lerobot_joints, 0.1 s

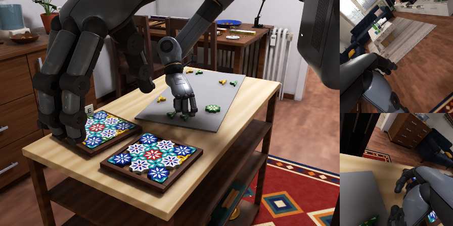R joints 70 71 -109 92 -38 53 63, 426 -199 833, -1 0 -100, -46 89 1, 14, tips 17 25 108, 26 68 109, 6 43 75, -13 40 66. L joints 67 123 -56 119 -98 85 -102, 429 443 1162, 0 0 -100, -49 -87 0, 96, tips 17 13 122, 29 -106 123, 6 -107 125, -18 -107 121. Torso joints 682. Base. Camera 315 716 1285, 16 -89 -44, -99 -17 -1
{"right_j1.pos": 70.1, "right_j2.pos": 70.5, "right_j3.pos": -109.2, "right_j4.pos": 91.7, "right_j5.pos": -38.5, "right_j6.pos": 52.5, "right_j7.pos": 62.6, "right_grip.pos": 14, "right_thumb_x.pos": 17.2, "right_thumb_y.pos": 25.4, "right_thumb_z.pos": 107.6, "right_index_x.pos": 25.9, "right_index_y.pos": 67.6, "right_index_z.pos": 108.5, "right_middle_x.pos": 5.6, "right_middle_y.pos": 43.4, "right_middle_z.pos": 74.7, "right_ring_x.pos": -13.1, "right_ring_y.pos": 40.2, "right_ring_z.pos": 66.4, "left_j1.pos": 67.4, "left_j2.pos": 123.4, "left_j3.pos": -56.2, "left_j4.pos": 119.0, "left_j5.pos": -98.4, "left_j6.pos": 84.6, "left_j7.pos": -102.1, "left_grip.pos": 100, "left_thumb_x.pos": 16.9, "left_thumb_y.pos": 12.6, "left_thumb_z.pos": 122.0, "left_index_x.pos": 29.1, "left_index_y.pos": -106.0, "left_index_z.pos": 123.5, "left_middle_x.pos": 5.6, "left_middle_y.pos": -106.9, "left_middle_z.pos": 124.6, "left_ring_x.pos": -18.0, "left_ring_y.pos": -107.0, "left_ring_z.pos": 121.0, "t1.pos": 682.4, "forward.pos": 0.0, "left.pos": 0.0, "turn_left.pos": 0.0}

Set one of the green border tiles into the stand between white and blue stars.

{"right_j1.pos": 66.7, "right_j2.pos": 78.4, "right_j3.pos": -108.6, "right_j4.pos": 92.1, "right_j5.pos": -36.3, "right_j6.pos": 52.6, "right_j7.pos": 59.9, "right_grip.pos": 14, "right_thumb_x.pos": 17.2, "right_thumb_y.pos": 25.6, "right_thumb_z.pos": 107.6, "right_index_x.pos": 26.3, "right_index_y.pos": 67.6, "right_index_z.pos": 108.5, "right_middle_x.pos": 5.6, "right_middle_y.pos": 43.4, "right_middle_z.pos": 74.9, "right_ring_x.pos": -13.2, "right_ring_y.pos": 40.2, "right_ring_z.pos": 66.5, "left_j1.pos": 67.4, "left_j2.pos": 123.6, "left_j3.pos": -56.2, "left_j4.pos": 119.1, "left_j5.pos": -98.4, "left_j6.pos": 84.5, "left_j7.pos": -102.1, "left_grip.pos": 100, "left_thumb_x.pos": 16.8, "left_thumb_y.pos": 12.6, "left_thumb_z.pos": 122.0, "left_index_x.pos": 29.1, "left_index_y.pos": -106.0, "left_index_z.pos": 123.5, "left_middle_x.pos": 5.6, "left_middle_y.pos": -106.9, "left_middle_z.pos": 124.6, "left_ring_x.pos": -18.0, "left_ring_y.pos": -107.0, "left_ring_z.pos": 121.0, "t1.pos": 682.4, "forward.pos": 0.0, "left.pos": 0.0, "turn_left.pos": 0.0}
